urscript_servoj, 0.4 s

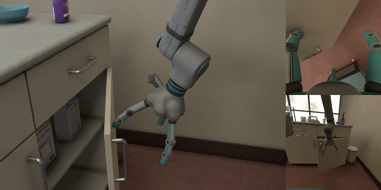R joints 32 34 47 73 79 14 53, 524 -257 586, 46 -2 -89, -84 -33 -43, 184, tips 0 -105 179, 91 53 179, -91 53 179. Camera 283 580 1117, 26 -87 -41, -96 -28 -2
servoj([0.5658, 0.5896, 0.8146, 1.2702, 1.3852, 0.2401, 0.9181])
rq_move(0)
set_thumb([0.000, -0.105, 0.179])
set_index([0.091, 0.053, 0.179])
set_middle([-0.091, 0.053, 0.179])

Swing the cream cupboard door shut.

servoj([0.4509, 0.7747, 0.5899, 1.2678, 1.2808, 0.2527, 1.2459])
set_thumb([0.000, -0.106, 0.179])
